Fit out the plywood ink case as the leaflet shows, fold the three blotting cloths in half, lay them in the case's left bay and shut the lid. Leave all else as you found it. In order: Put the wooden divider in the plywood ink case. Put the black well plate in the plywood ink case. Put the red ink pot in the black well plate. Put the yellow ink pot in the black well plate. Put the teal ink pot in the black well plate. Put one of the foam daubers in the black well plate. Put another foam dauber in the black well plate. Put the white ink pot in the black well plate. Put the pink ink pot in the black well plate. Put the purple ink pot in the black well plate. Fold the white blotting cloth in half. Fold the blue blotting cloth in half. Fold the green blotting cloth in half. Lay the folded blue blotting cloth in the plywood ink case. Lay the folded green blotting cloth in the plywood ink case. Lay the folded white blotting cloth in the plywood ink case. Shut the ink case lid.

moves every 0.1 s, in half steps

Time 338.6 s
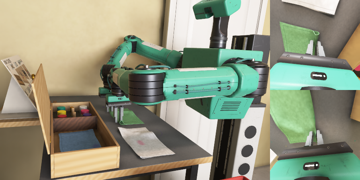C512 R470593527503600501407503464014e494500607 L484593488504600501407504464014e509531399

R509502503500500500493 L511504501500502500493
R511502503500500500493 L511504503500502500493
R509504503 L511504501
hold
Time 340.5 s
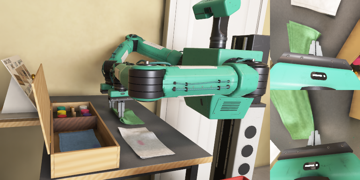C512 R472586527503600501407503464002e497498610 L487586489503600501407503464001e509529399

R511444503501500502500 L511446503
R511450503499500503500e515478508 L511450501
R511454501 L511454501498500501500
R509454501 L511454501499500503500
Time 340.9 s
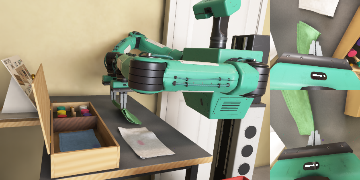C512 R474575528502600501407502464002e500493612 L489576490502600500407502464001e509523399

R509454501501500502500 L509454501
R511454501 L511454501
R510454497501500502500 L510454499e501470504
R509454495 L509454495499500503500
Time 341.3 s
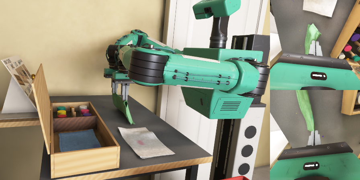C512 R475566528501600501407501464002e503490614 L490566490502600500407501464001e509517400

R508454491 L507456489
R506454487 L508456487
R505456484 L505456484
R505458482e501478485 L504458480
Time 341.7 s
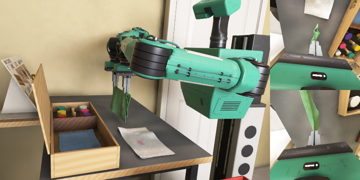C512 R476557526501600501407501464002e504486613 L491557487501600500407500464001e510512398

R504458480e501476483 L506458479
R504456480e501478483 L506458479
R504456480e499480484 L506456479
R504458480e499480484 L504458480
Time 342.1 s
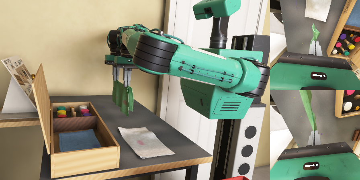C512 R477548522501600501407501464002e505481610 L492548483500600500407500464001e512508395

R505462482 L504464480
R503470484 L503470484
R505478488 L503478489
R502484493 L503484491
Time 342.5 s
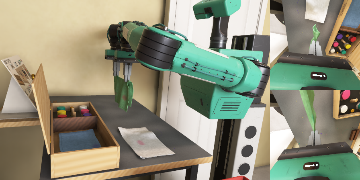C512 R477543519501600501407501464002e505478607 L492543481501600500407501464001e514505393

R503492497
hold
R502498499
hold
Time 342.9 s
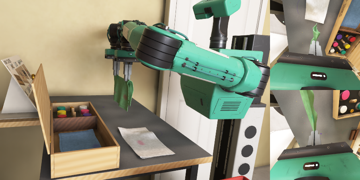C512 R477542519501600501407501464002e505478607 L492542480501600500407501464001e514505392

hold
hold
hold
hold
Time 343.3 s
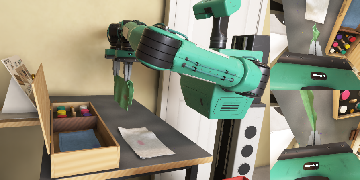C512 R477542519501600501407501464002e505478607 L492542480501600500407501464001e514505392

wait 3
R501498489499500503500 L501498489
R497498478 L497496478
R491496465 L491496465499500503500
R487496454501500502500 L487498454
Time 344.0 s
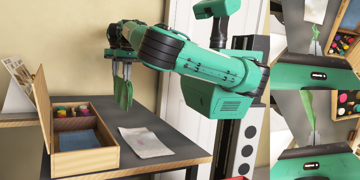C512 R476542515500600500407500464002e503477603 L491542477500600499407500464001e516505389

R485496446499500503500 L485498446
R485496442499498504500 L485496442499500503500e524504457
R485496442 L485496440e526500458
R485496442497500505500e480490444 L485496440499498503500e529498461
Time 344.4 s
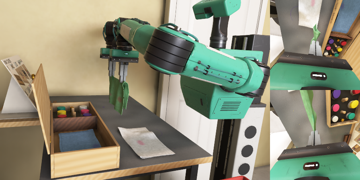C512 R472541503498600500407498464002e498475592 L487542465499600499407498464001e520506381

R483496440e482492445 L483496440499498503500e531484460
R481496441 L482496443497500505500e534478462
R483498442499500503500 L483496442e529494465
R483498442497500505500 L483496440499500503500e527504466
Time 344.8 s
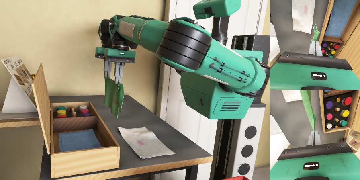C512 R468541491497600499407496464002e495474581 L483541452496600498407496464001e527503373

R483496442 L483496440499500503500
R483496442 L483496442
R483496442499500504500 L484496444499500504500
R483496442497500505500 L482496443497500505500
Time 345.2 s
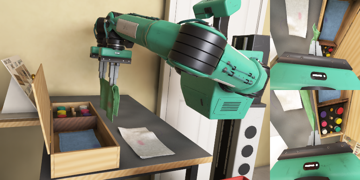C512 R464541478494600498407494464002e492474569 L479541440495600498407494464001e533505366

R483496442 L482496443
R480496445499500503500e493504439 L482496445499500503500
R478498446499500504500 L480496445499498503500
R478498446497500505500 L478496444497498505500
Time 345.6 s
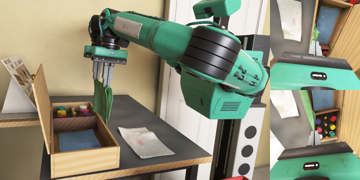C512 R460540466492600497407492464002e491475557 L475541428493600497407492464001e538506361

R476498447497498505500 L476498445
R473498448497500505500 L475498447497500505500
R473498448497500505500 L473498448e513500489
R471500449497500505500 L471498449497500505500
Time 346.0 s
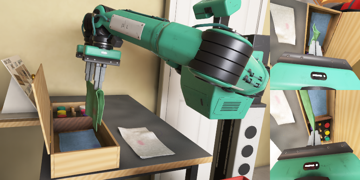C512 R455540454490599496407489464002e490478545 L469541416490599496408489463001e541507357

R468498447497500505500 L468498447
R468498445497500505500 L468500445497500505500
R465500444e507524424 L463500443
R463500445499500504500 L463500445497500505500
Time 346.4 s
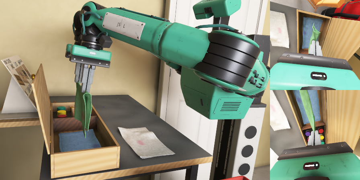C512 R447541442488599495408487464002e491482531 L462541404488599495408487464001e543508356

R464500453498500507500 L464500453497500505500
R467502464 L467500462497500505500
R471502476497500505500 L471500476
R474504483 L476502485497500503500
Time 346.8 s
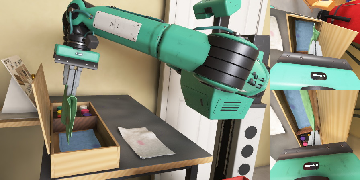C512 R440541433485599494408484464002e492488519 L454542395485599494408484464001e542509356

R480502490 L480502490
R487502492499500503500 L485500492499500503500
R493498498 L492498494
hold
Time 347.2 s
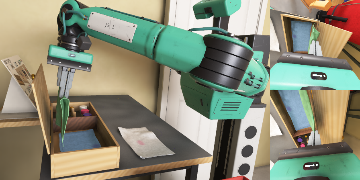C512 R436542430484598493408482464002e493491515 L451543392484599493408483464001e541510357

hold
L503496503
hold
hold
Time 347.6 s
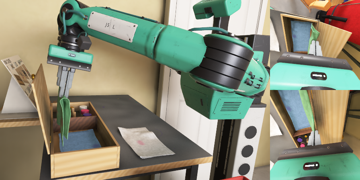C512 R436542430483598493408482464002e493490515 L451542392484598493408483464001e541510357

R501498504 L501498504
R502498506 L502496506
hold
hold
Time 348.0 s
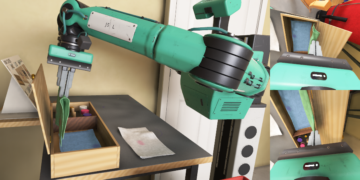C512 R436542431483598493408482464002e493490516 L451542393484598493408483464001e541510357

hold
hold
hold
hold
